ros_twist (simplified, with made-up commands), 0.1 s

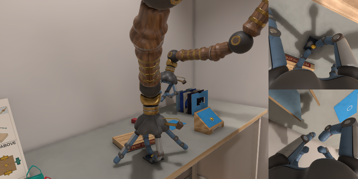R 774 -199 102, 13 36 -92, 9 92 38, 15, tips 0 0 179, 34 0 132, 0 34 132, -34 0 132. L 524 294 8, 0 0 -100, -82 57 0, 29, tips 0 24 163, 143 0 160, 0 -24 163, -144 0 159. Base. Camera 92 937 432, 61 -77 -19, -79 -61 -5

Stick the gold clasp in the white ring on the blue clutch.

right_twist: {linear: {x: 0.000, y: 0.000, z: 0.000}, angular: {x: 0.00, y: 0.00, z: 0.00}}
right_gripper: {position: 0.016}
right_thumb: {thumb_x: 0.000, thumb_y: 0.000, thumb_z: 0.000}
right_index: {index_x: 0.000, index_y: 0.000, index_z: 0.000}
right_middle: {middle_x: 0.000, middle_y: 0.000, middle_z: 0.000}
right_ring: {ring_x: 0.000, ring_y: 0.000, ring_z: 0.000}
left_twist: {linear: {x: 0.000, y: 0.000, z: 0.000}, angular: {x: 0.00, y: 0.00, z: 0.00}}
left_gripper: {position: 0.020}
left_thumb: {thumb_x: 0.000, thumb_y: -0.011, thumb_z: 0.000}
left_index: {index_x: 0.000, index_y: 0.000, index_z: 0.000}
left_middle: {middle_x: 0.000, middle_y: 0.000, middle_z: 0.000}
left_ring: {ring_x: 0.000, ring_y: 0.000, ring_z: 0.000}
cmd_vel: {linear: {x: 0.000, y: 0.000}, angular: {z: 0.00}}
